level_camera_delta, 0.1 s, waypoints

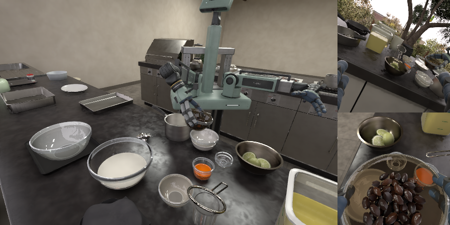R 136 316 629, 55 72 -42, -50 -11 -86, 111, tips 0 -67 147, 12 64 147, -12 60 147. L 702 284 764, -68 7 -73, -68 -43 59, 126, tips 0 75 145, 12 -74 147, -12 -74 147. Camera 492, 1 42 91, 100 -3 0

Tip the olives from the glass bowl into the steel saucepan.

R447501544503490515485t500528504i500462501m500467500 L500500501
